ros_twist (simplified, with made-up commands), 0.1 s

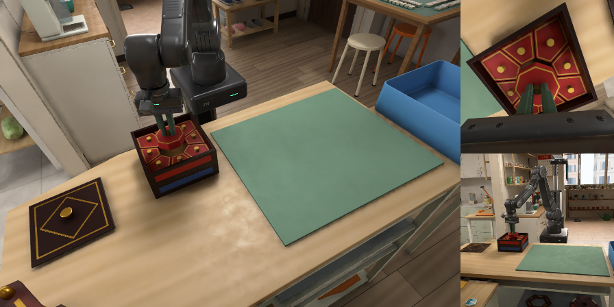R 449 -285 139, 0 0 -100, -39 -92 0, 13. Base. Camera 1037 -361 616, -64 28 -72, 45 89 -6

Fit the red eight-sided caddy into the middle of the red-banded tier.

twist: {linear: {x: -0.001, y: -0.001, z: -0.022}, angular: {x: 0.00, y: 0.00, z: 0.00}}
gripper: {position: 0.000}
cmd_vel: {linear: {x: 0.000, y: 0.000}, angular: {z: 0.00}}
